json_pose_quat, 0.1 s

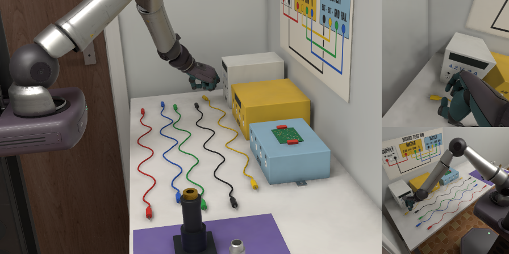R 520 465 49, 1 43 -90, 100 -3 0, 6, tips 18 31 105, 19 61 106, 6 43 73, -10 40 65, -21 39 58. Base. Camera 343 -1234 608, 6 92 -38, 99 -10 -7
{"arm": {"position": [0.520, 0.465, 0.049], "rotation": [0.153, -0.700, -0.680, -0.158], "gripper": 0.006, "thumb": [0.018, 0.031, 0.105], "index": [0.019, 0.061, 0.106], "middle": [0.006, 0.043, 0.073], "ring": [-0.010, 0.040, 0.065], "little": [-0.021, 0.039, 0.058]}, "base": [0.000, 0.000, 0.000]}

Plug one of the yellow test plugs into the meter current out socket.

{"arm": {"position": [0.520, 0.466, 0.046], "rotation": [0.152, -0.700, -0.680, -0.156], "gripper": 0.012, "thumb": [0.017, 0.028, 0.107], "index": [0.017, 0.066, 0.108], "middle": [0.006, 0.044, 0.075], "ring": [-0.010, 0.040, 0.067], "little": [-0.021, 0.039, 0.060]}}
